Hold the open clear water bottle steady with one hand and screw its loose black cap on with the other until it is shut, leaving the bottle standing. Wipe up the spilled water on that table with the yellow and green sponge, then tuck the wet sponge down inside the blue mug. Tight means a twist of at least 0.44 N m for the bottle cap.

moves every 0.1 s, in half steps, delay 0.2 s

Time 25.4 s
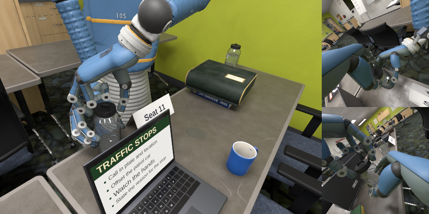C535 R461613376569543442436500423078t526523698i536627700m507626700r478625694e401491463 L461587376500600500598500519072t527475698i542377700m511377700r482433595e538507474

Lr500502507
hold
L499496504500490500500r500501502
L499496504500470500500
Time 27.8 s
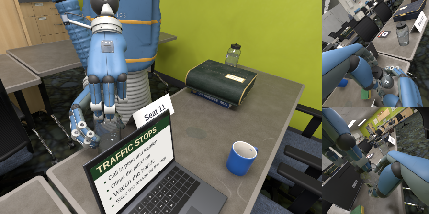C535 R460613376569543442436500423078t526523698i536627700m507626700r478625694e401491463 L461587375498600500465499594072t527474698i542377700m511376700r482435607e501454486

L495498506500400497500e424642464
L495498509500420497500e454642462
L498498509501448496500e477618471
hold
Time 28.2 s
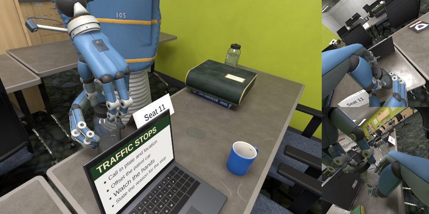C535 R460613376569543442436500423078t526523698i536627700m507626700r478624694e401491463 L461586374499600499417499556072t527474698i542377700m511376700r482435607e484467484

hold
hold
hold
hold
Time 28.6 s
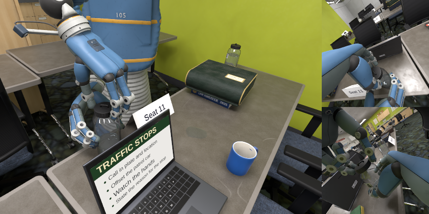C535 R460613376569543442436500423078t526523698i536627700m507626700r478624694e401491463 L461587375501600500409501541072t527474698i542377700m511376700r482435607e481478481

L502498504
Lt500495500i500504500m500504500
L502498504500500503500t500488500i500512500m500512500
Lt500488500i500512500m500512500e509530489
